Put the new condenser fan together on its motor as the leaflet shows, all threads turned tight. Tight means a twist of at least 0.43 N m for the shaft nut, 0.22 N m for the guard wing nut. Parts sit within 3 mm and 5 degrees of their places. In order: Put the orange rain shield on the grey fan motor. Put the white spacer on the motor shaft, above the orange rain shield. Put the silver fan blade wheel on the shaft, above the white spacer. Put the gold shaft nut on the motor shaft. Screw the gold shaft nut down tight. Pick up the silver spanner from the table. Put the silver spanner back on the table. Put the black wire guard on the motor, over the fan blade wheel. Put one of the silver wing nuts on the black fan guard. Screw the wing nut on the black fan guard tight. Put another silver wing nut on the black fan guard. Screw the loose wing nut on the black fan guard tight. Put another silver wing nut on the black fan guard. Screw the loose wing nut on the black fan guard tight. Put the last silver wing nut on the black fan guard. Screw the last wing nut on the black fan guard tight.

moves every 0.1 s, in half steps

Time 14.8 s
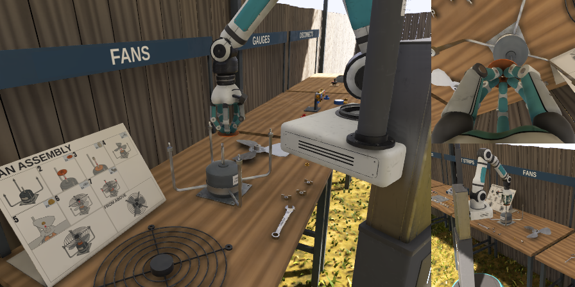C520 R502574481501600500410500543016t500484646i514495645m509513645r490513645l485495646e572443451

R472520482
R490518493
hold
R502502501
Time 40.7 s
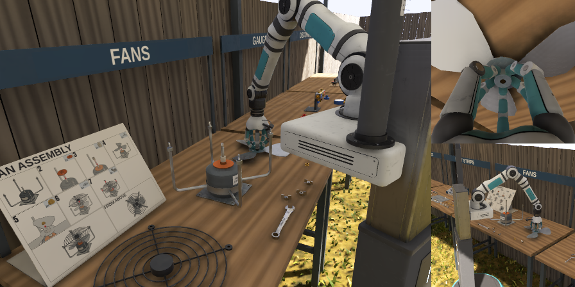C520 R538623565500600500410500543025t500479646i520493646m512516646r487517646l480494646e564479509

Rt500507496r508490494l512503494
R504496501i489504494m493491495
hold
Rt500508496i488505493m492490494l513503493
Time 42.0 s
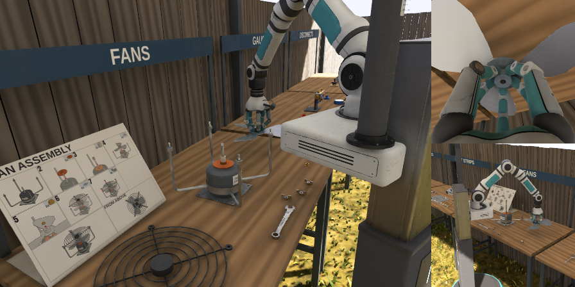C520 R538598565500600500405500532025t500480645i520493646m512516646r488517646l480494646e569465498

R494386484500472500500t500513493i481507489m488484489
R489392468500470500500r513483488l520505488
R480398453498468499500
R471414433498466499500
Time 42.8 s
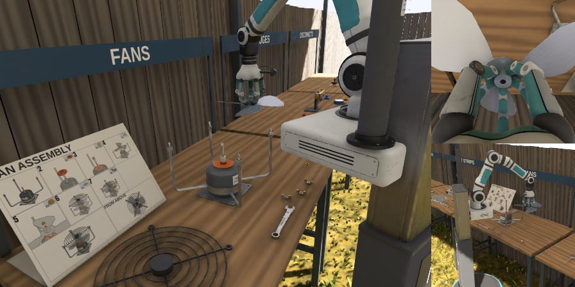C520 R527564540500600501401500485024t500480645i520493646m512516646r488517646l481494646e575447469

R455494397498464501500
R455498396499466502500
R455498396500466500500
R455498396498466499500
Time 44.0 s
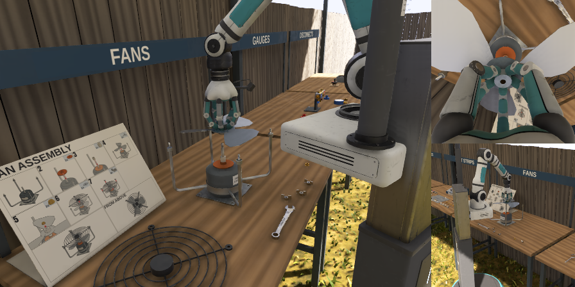C520 R499569481501600501428501430024t500480645i520493646m512516646r488517646l481494646e572443451

R496524491499498502500
R502512499
hold
hold
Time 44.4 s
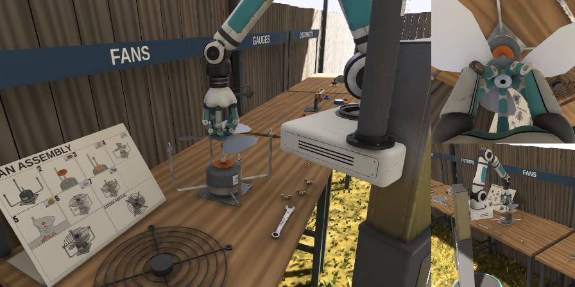C520 R498574479500600500430500429024t500480645i520493646m512516646r488517646l481494646e569444451

hold
R502500501
R502504501
R502508501
R502508501
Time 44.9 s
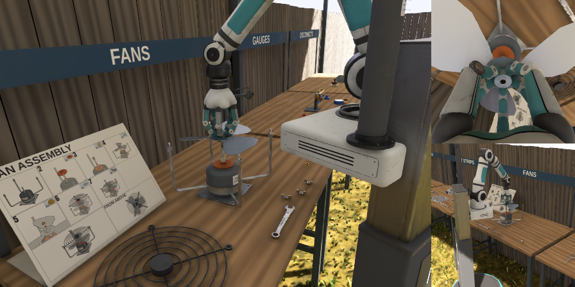C520 R498575479500600500430500429024t500480645i520493646m512516646r488517646l481494646e568444452

R502508501
R502508499
R502510499
R502510499
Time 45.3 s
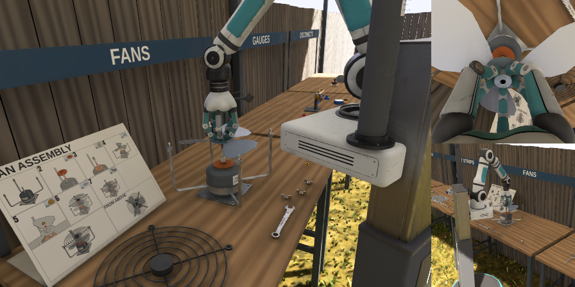C520 R497578479500600500430500429024t500480645i520493646m512516646r488517646l481494646e567445452

R502508501
R502508501
R504508501
R504508499
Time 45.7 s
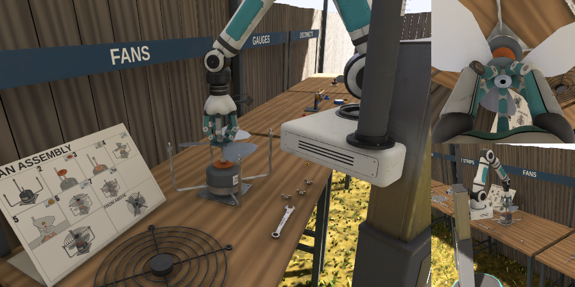C520 R497580479500600500430500429024t500480645i520493646m512516646r488517646l481494646e565446453

R502508499
R502506499
hold
hold
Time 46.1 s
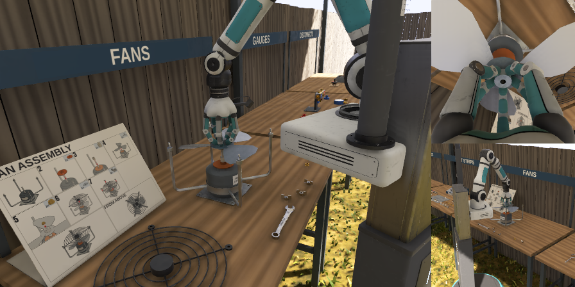C520 R497582479500600500430500429024t500480645i520493645m512516646r488517646l481494646e564446453

hold
R502512501
R502526499
R502530499
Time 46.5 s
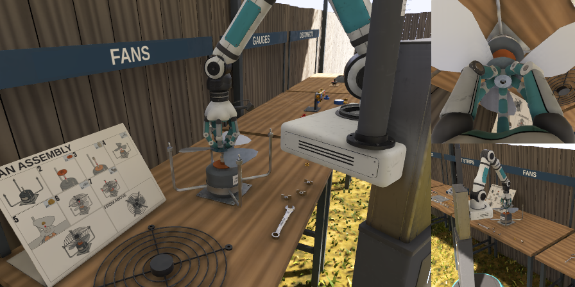C520 R497586479500600500430500429024t500480645i520493645m512516646r488517646l481494646e562447454

R502524501
R502516501
R502510499
hold
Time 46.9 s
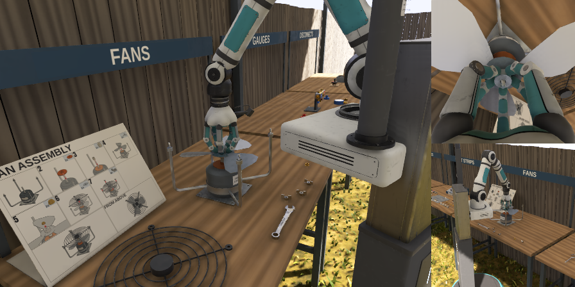C520 R497590479500600500430500429024t500480645i520493645m512516645r488516646l481494646e559449455

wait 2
Rt500510495i485506492m490488492r511488492l516503491
Rt500503499i495502498m497496498r504496498l506501498
Rt500499500i501500500m500501500r500501500l499500500
hold
Rt500500499m500501499r500501499
Rt500500499i500500499m500501499r500500499l500500499
Rt500497500i502499500m502502500r498502500l498499500
Rt500497500i503499500m502502500r498502500l497499500
hold
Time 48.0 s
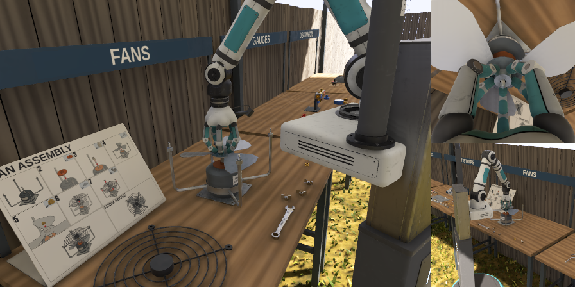C520 R497589479500600500430500429032t500475646i523492646m514519646r485519646l477493646e559449455

R504498501m501502500r499502500l498499500
Rt500499501m501502501
Rt500499501i501500501m501502501r499502501l498499501
Rt500499501m501502501
R502498499
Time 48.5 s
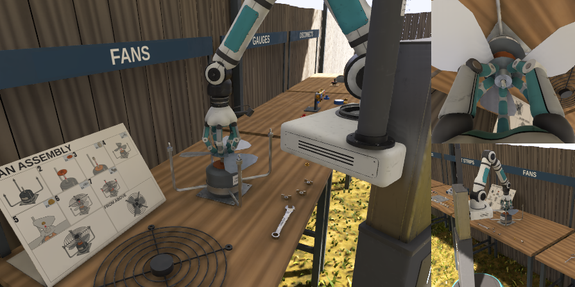C520 R497589479500600500430500429037t500474646i525491646m516521646r484521646l475492646e559449455

R502494499t500499500i501500500l499500500
R502476499
R502452501
R504430501
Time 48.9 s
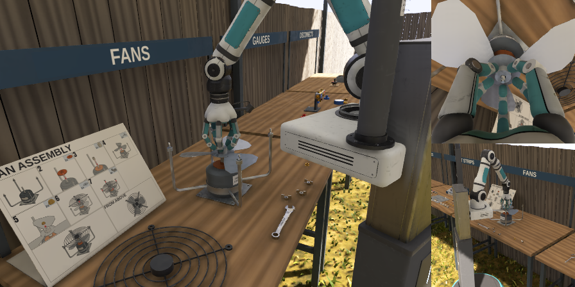C520 R497585479500600500430500429038t500473646i525491646m516522647r484522647l474492646e562447454

R504418499
R502424499
R502440499
R502468501
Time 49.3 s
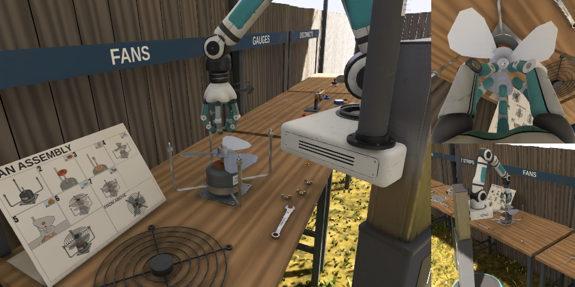C520 R498569479500600500430500429038t500473646i526491646m516522647r484522647l474492646e572443450

R502488501
hold
hold
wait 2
R504500501
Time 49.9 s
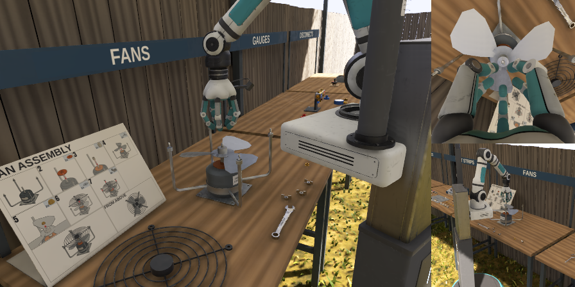C520 R497568479500600500430500429038t500473646i526491646m516522647r484522647l474492646e573443450

hold
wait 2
Rt500497501i505499502m502503501r498503501l496499502
Rt500482505i520494505m511515505r490515505l481494505
Rt500464505i559481500m524533505r477533505l442481500
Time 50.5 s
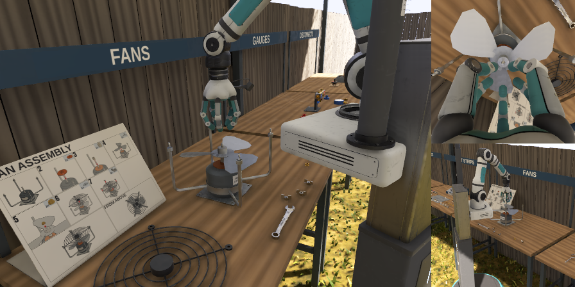C520 R498568479500600500430500429047t500468648i531490649m519525648r481525648l469490649e573443450

Rt500447500i576475485m528539501r472539501l424475485
Rt500455496i565479479m527538496r473537496l434479479
Rm517524494r482524494
Rt500488497i516495488l486495490
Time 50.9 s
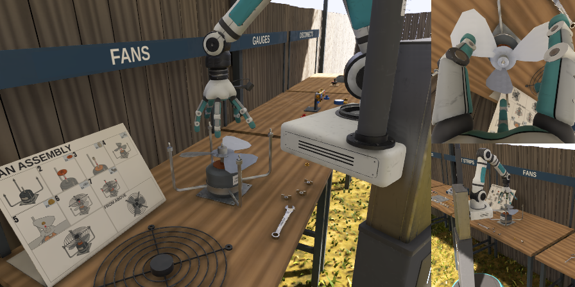C520 R498568479500600500430500429153t500414648i606465635m549568649r451568649l393465634e573443450

Rl494498495
Rt500498499i503499497
Rm501501500
B496499500
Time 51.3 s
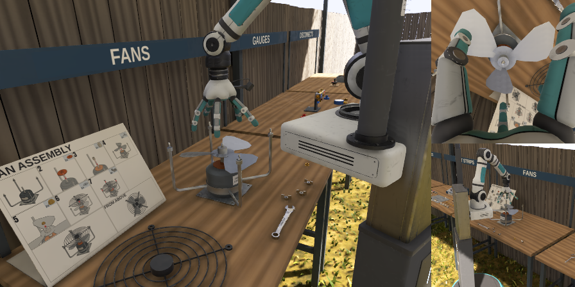C520 R498568479500600500430500429158t500410647i612463629m553572647r447572647l388464630e573443450

B484497500
B469494500
B455492500
R508496494 B448491500
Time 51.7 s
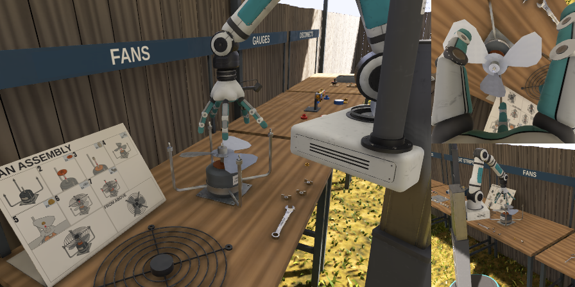C520 R506568471500600500430500429158t500410646i612463629m553573647r447572647l388464630e582443441

B448491500
B456492500
B470495500
B487498500
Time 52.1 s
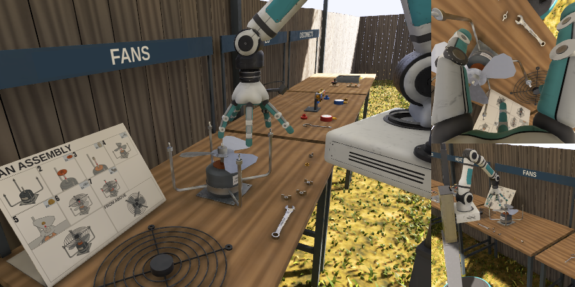C520 R520568456500600501429500429158t500410646i612463629m553573647r447572647l388464630e594443428

hold
hold
hold
hold
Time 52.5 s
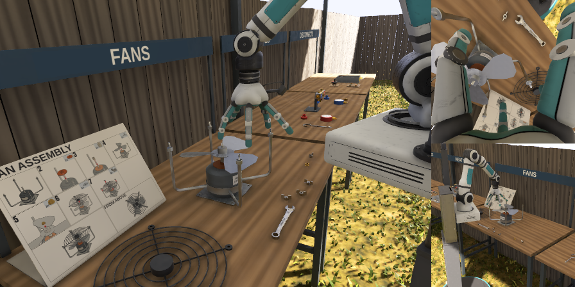C520 R519569457500600500429500429158t500410646i612463629m553573647r447572647l388464630e594443428

hold
hold
hold
hold
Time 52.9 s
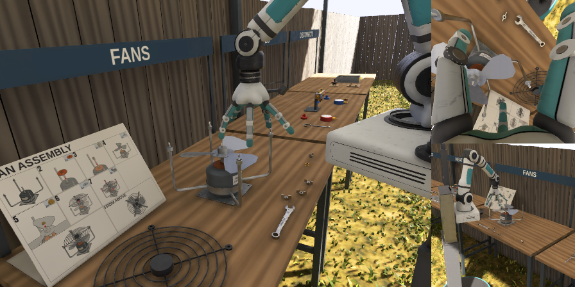C520 R519568457500600500430500429158t500410646i612463629m553573647r447572647l388464630e595443428

R505488504t500504500m498497500r502497500
R512480508t500507500m496494500r504495500
R522476519t500510500m494492500r506492500
R531480530500498500500t500511500m494492500r506492500
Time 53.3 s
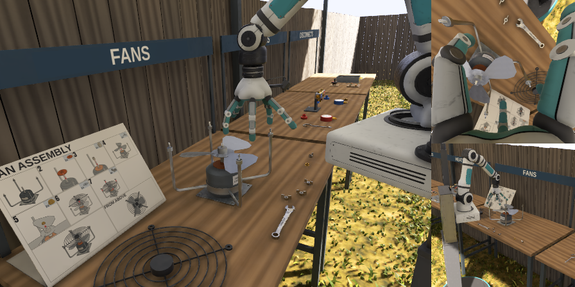C520 R521565459500600500430500429150t500417647i612463629m549567647r451567647l388464630e598442427

R540484541t500509500m494492500r506491500
R549488547500498500500t500507500m494492500r506491500
R553490553500496500500t500505500m494492500r507491500
R557492556t500505500m494492500r507491500
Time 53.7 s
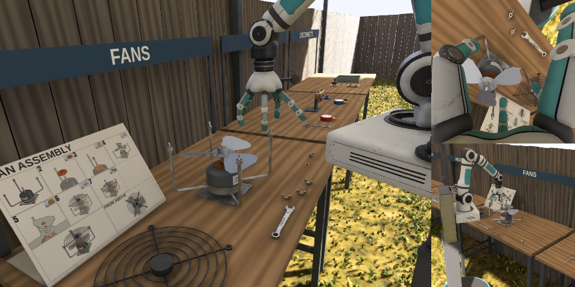C520 R532563470500600500432499427124t500428647i612463629m541556647r460555647l388464630e603441427

R558494558500496500500t500506500m494492500r507491500
R558496558t500507500m494492500r507491500
R559498556502496499500t500508500m494491500r507491500
R557498556502496499500t500508500m494491500r507491500
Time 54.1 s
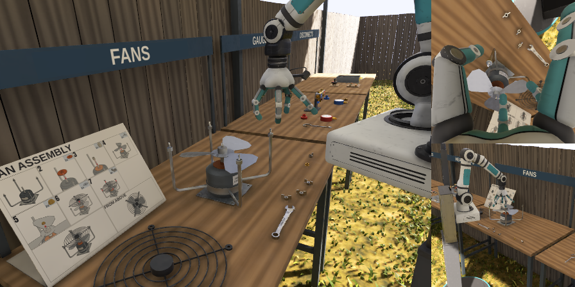C520 R544562482500600500434500425101t500436647i612463629m534547647r468545647l388464630e607441427

R556498558500494500500t500508500m493491500r507490500
R558498558500494500500t500508500m493491500r507490497
R558498558t500508500m493490496r507490493
R558500558502496499500t500509500m493490492r507490489
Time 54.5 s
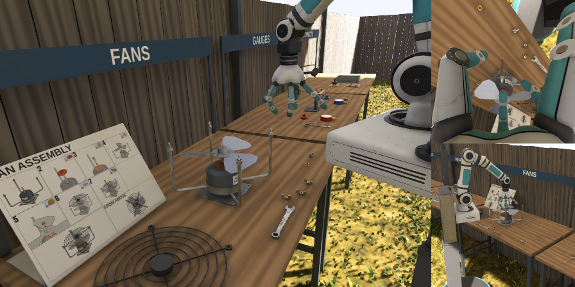C520 R556562494499600499436499423075t500446647i612463629m526535645r477532642l388464630e608441429

R558502558501494498500t500510500m493490489r506491489
R557504556t500511496m494492489r506492492
R557508556502496501500t500512492m494492493r506492496
R557514556502494501500t500511489m494492496r506492498
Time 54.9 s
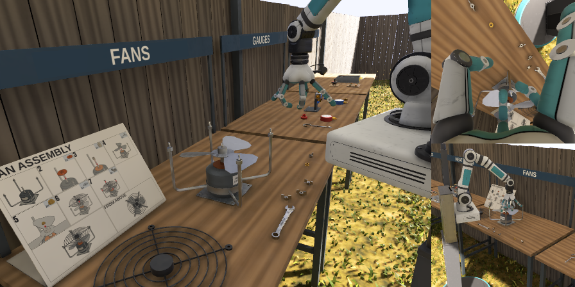C520 R568564507499600500439499421049t500461641i612463629m518524634r484522633l388464630e608441434

R555522553t500510489m494492498r503495499
R552532550501496498500t500510493m496495499r502497500
R547542547501494498500t500509497m498497500
R540552541t500508499r501499500
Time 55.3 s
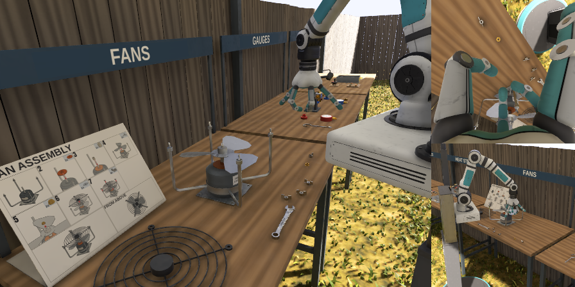C520 R578572517500600499442499418033t500473633i612463629m513518633r486518633l388464630e607444443

R534562533502496501500t500506500
R528568525502496501500t500495501m499499499r501498499
R522572519502496501500t500500498i497501503m497497498r502497498l501500501
R515574513502496499500t500502499i501500500m499500500r501500500l499500499
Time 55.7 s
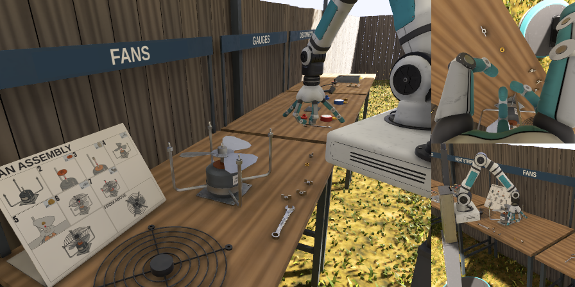C520 R583587523500600499445499417029t500473632i612464630m512517632r488516632l389464631e605448456

R509576507501496498500t500507498i499501501m499498499r501499499l500500499
R506576502500496500500t500508497i496501503m498497498r502497498l502501502
R504578499502496501500t500508496i493502506m497495496r503495496l505501504
R502578499t500499501i504499496m502502501r499502501l496499496
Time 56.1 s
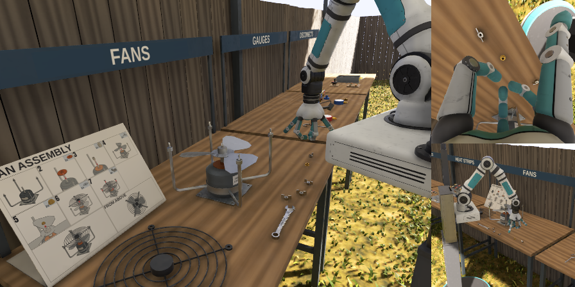C520 R584604523500600500447500415018t500483629i605466636m510514629r490514629l393465634e602456467

R502576499502498501500t500496503i509497492l496498496
R502574499m503504503r497504503l495498495
R502566499i506498494
R501558498i501500498
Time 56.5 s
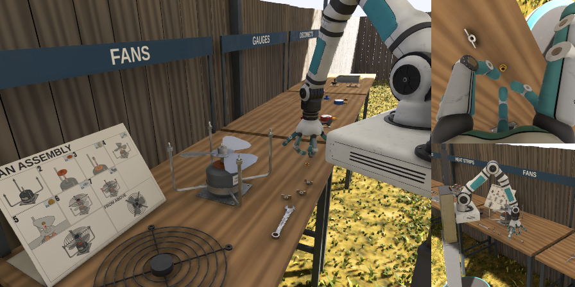C520 R584619523500600500448500415027t500478632i613463629m513517632r487517632l388463630e598465478

R501546498l499500499
R501534498i503499498
R502522499i504499496
R502514499
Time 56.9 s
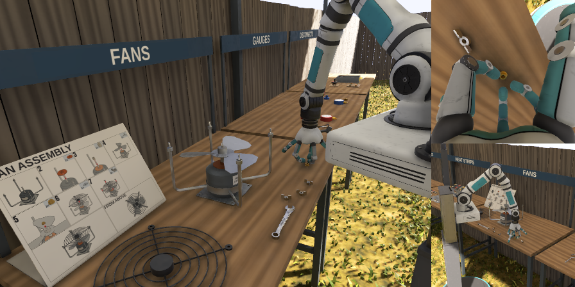C520 R584626523500600500448500415028t500478632i612464629m513517632r487517632l387463629e597470483

Ri501500499
hold
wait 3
R499498498
hold
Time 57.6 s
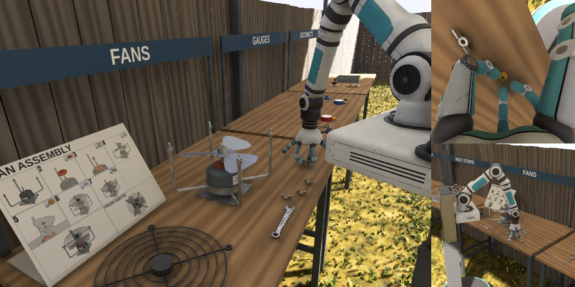C520 R584627523500600500448500415028t500478632i613464629m513517632r487517632l387463629e597471484

hold
hold
R502506501
R502512501
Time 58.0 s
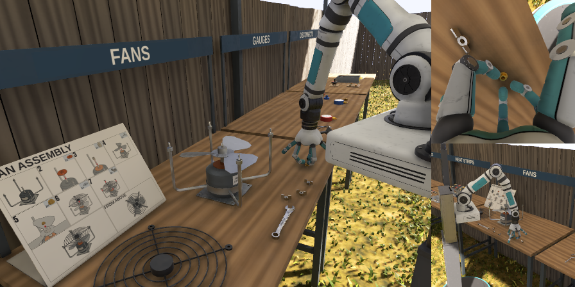C520 R584627523500600500448500415028t500478632i613464629m513517632r487517632l387463629e596471484

R502516499
R502516499t500502500m499499500r501499500
R501512498t500505500m497496500r503496500
R501506498500498500500t500508500m495493500r505493500
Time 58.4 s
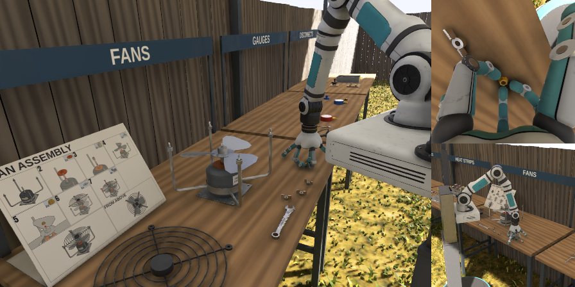C520 R584631523500600500448500415022t500481632i613464629m511515632r489516632l387463629e596474486

Rt500505500m497496500r503496500
R502500499t500504500m497496500r503496500
Rt500501500m499500500r500499500
Rt500502499i498500502m499498499r501498499l502501502
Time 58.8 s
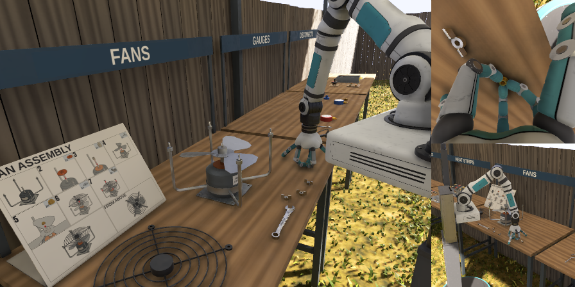C520 R584631523500600500448500414013t500485632i613464629m508512632r491512632l387463629e596474486

R501496498t500503498i494502505m498498498r502498498l505502504
R501482498l506502505
R502462499i494502505l506502505
R502436499500496500500i494502505l506502504
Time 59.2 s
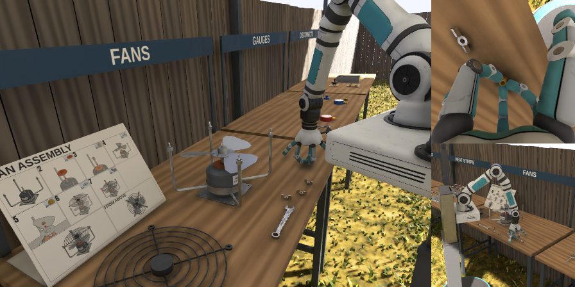C520 R584626523500600500449500414012t500486632i607466634m508511632r492512632l393466634e596471484

R501416498500490500500i494502505l506502504
R499402498500484500500i494502504l506502504
R497394497498480499500i494502504
R490392493498476499500
